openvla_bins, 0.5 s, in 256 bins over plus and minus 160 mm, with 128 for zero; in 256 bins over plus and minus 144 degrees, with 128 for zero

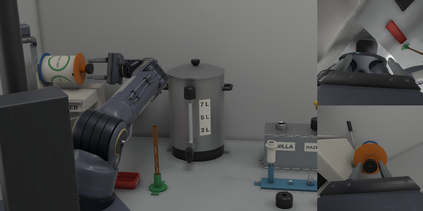R -254 -137 1904, -97 -2 23, 5 -99 12, 50. L -395 -94 1382, 5 96 29, 90 -17 40, 110. Base. Camera 732, -5 -95 -29

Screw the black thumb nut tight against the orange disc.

128 128 128 93 127 136 76 128 128 128 128 128 128 255 128 128 128
